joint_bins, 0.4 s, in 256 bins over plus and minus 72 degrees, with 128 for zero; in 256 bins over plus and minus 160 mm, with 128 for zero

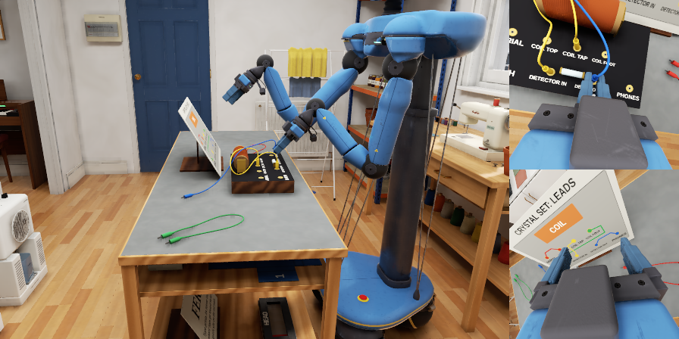R joints 0 34 120 0 -109 22, 645 -215 270, 71 0 -70, -27 -93 -27, 94. L joints -39 1 133 -26 -99 28, 462 31 102, 67 2 -74, 2 -100 0, 11. Torso joints 589. Base. Camera 701 1490 493, -10 -95 -31, -100 10 1

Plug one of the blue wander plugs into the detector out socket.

128 128 128 128 128 128 255 127 126 124 127 133 132 1 128 128 128 128
